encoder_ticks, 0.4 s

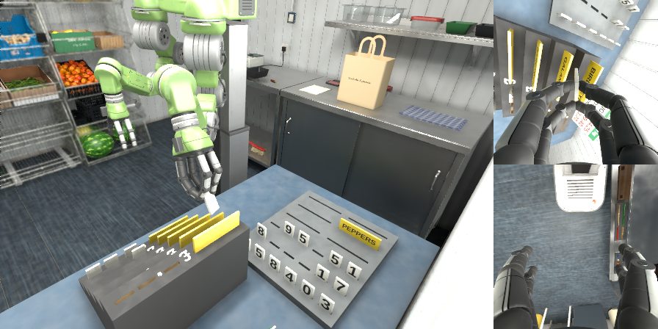R joints -33 -58 96 80 105 165 47, 314 -48 162, 0 0 -100, 0 100 0, 126, tips 18 -74 147, 18 74 147, -18 74 147, -18 -74 147. L joints 46 -25 81 82 39 -146 -67, 316 556 269, 5 50 -86, -39 80 45, 0, tips 18 9 146, 18 -7 146, -18 -5 146, -18 5 146. Torso joints 763. Base. Camera 594 1031 678, -55 -65 -52, -78 63 4
1678,1392,3139,2961,3241,3924,2587,126,18,-74,147,18,74,147,-18,74,147,-18,-74,147,2572,1767,2971,2977,2494,384,1291,0,18,9,146,18,-7,146,-18,-5,146,-18,5,146,763,0,0,2048

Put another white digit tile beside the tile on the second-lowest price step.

1678,1391,3141,2960,3240,3925,2586,126,18,-74,147,18,74,147,-18,74,147,-18,-74,147,2418,1812,2930,2948,2444,430,1272,0,18,-7,138,17,16,133,-18,21,131,-18,-20,131,763,0,0,2048
